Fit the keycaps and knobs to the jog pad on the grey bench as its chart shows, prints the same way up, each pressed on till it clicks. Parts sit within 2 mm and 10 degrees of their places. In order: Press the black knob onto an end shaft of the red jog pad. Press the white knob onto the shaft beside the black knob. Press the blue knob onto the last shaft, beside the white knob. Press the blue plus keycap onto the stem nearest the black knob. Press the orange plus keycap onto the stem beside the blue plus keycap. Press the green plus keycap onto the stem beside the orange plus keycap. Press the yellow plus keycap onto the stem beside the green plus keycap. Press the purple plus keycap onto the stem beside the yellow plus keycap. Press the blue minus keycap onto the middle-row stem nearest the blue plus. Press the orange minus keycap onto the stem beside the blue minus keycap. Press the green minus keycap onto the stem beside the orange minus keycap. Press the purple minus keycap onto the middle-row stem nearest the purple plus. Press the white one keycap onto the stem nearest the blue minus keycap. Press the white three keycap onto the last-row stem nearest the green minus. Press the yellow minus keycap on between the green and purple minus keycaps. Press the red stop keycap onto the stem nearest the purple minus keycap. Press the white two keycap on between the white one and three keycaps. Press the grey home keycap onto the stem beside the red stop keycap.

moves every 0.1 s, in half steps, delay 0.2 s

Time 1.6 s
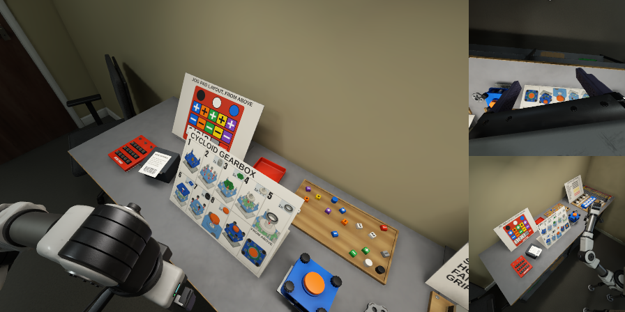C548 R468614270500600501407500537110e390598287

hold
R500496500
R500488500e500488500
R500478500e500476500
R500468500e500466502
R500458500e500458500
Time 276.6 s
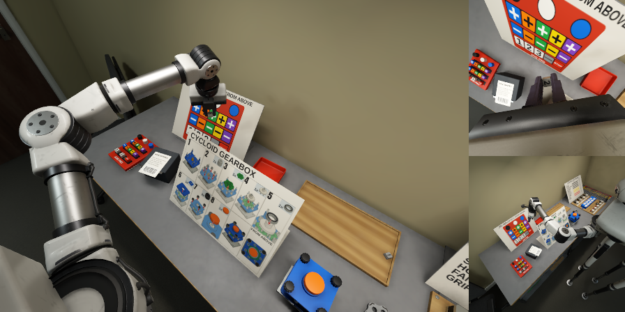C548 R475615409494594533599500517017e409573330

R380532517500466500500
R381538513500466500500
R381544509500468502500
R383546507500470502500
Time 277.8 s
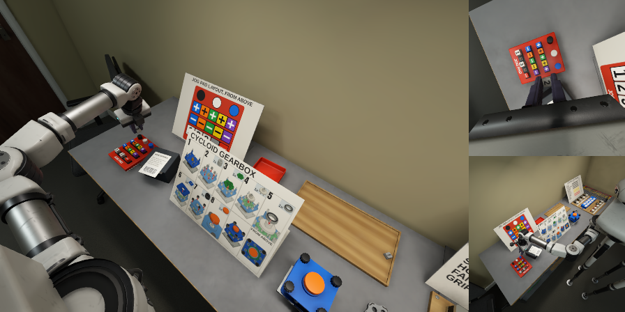C548 R400644414475594523570501572017e385588314

R422564496
R440558497500498500500
R462548497
R480542498
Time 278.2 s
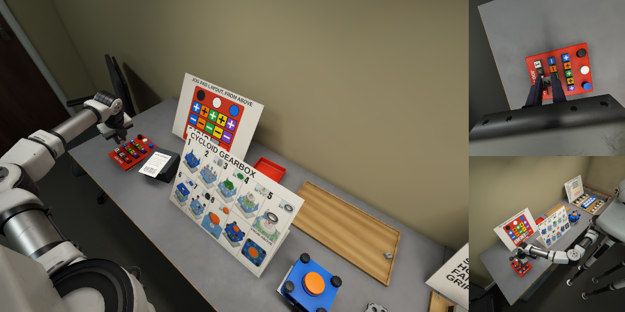C548 R382658413474594522565501576017e382596311

R494530500
R500518500
R500508500
R500502500
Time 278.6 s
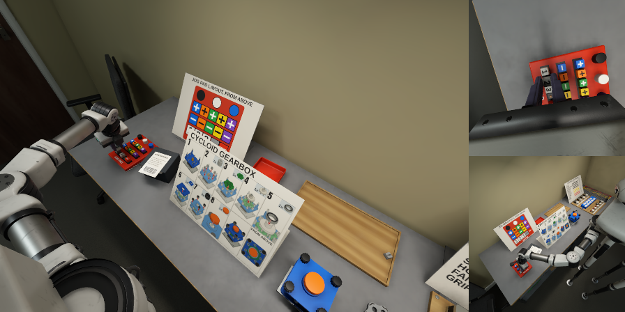C548 R378666413474594522565500576017e382599311

hold
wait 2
R498508496
R498514494502498500500
R498518496
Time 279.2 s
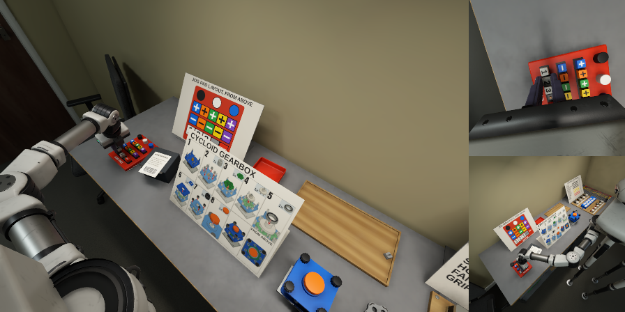C548 R378667413474594522565500576017e382600311

R500514498500500500500
R502512500
R502508500500500500510
R500506500500500500506
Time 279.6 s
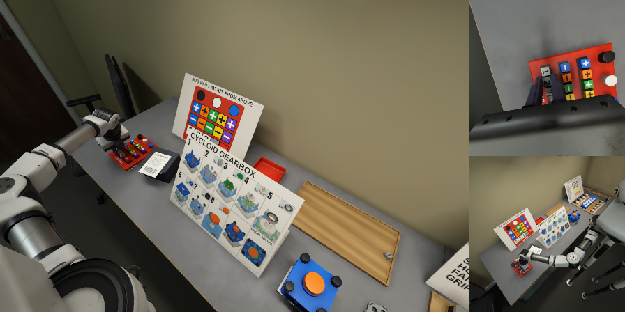C548 R377670412474594522565500576017e381601310

hold
R500500500
hold
hold
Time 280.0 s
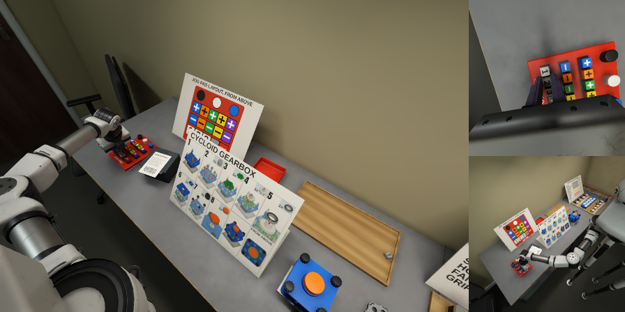C548 R377671412474594522565500576023e381602310

hold
R500500500493500491500
R502502498485500481500
R502504496476500472500
R504506496472500468500
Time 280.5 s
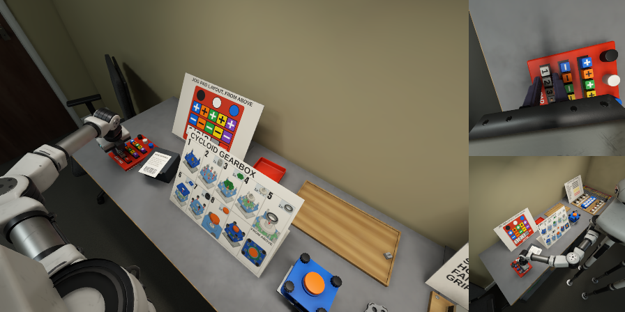C548 R377671412478596519565500576023e383603312

R506504496478500472500
R504502496485500483486
R500500498493500491500
R500500500
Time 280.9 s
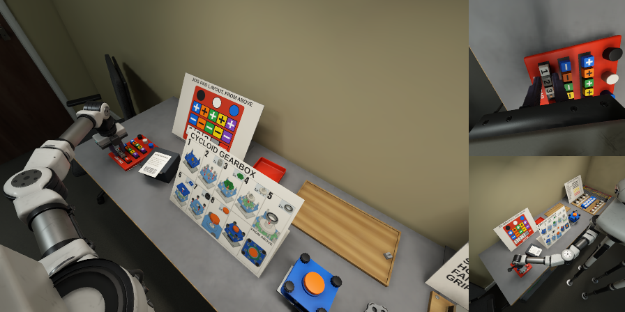C548 R378672412498600502564500576023e390606321

hold
hold
hold
hold
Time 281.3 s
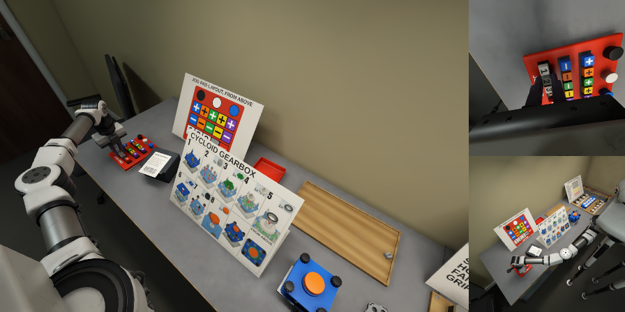C548 R378671412500600500564500576017e391606322

hold
R500504500
R500508500
R500516500
R500524500
R500526500498500500500
R500522498
R500510500
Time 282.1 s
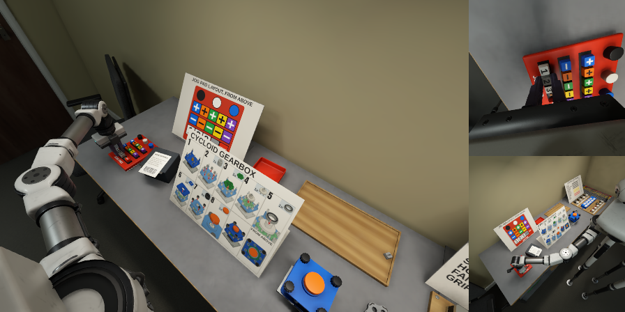C548 R378672412500600501564499576017e392606322

R500498500
R500496500
hold
R500494500
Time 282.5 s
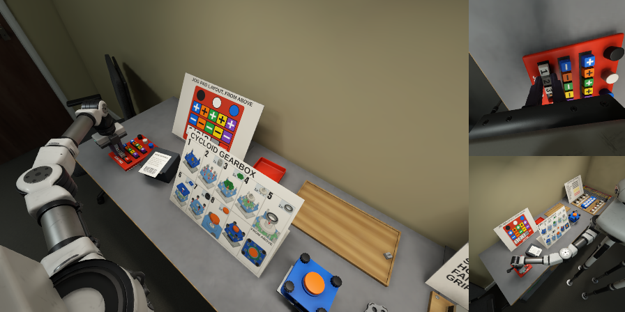C548 R378672412500600500564500576017e392606322

hold
hold
R500496500
R500498500500500500510
R500498500500500500508
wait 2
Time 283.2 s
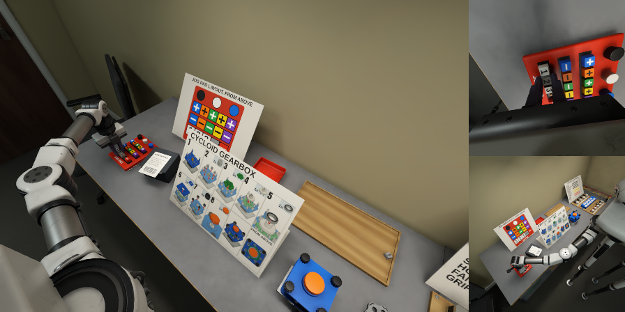C548 R378672412500600500564500576018e392606322

R500496498
R502476498
R506448496
R525418488500506500500
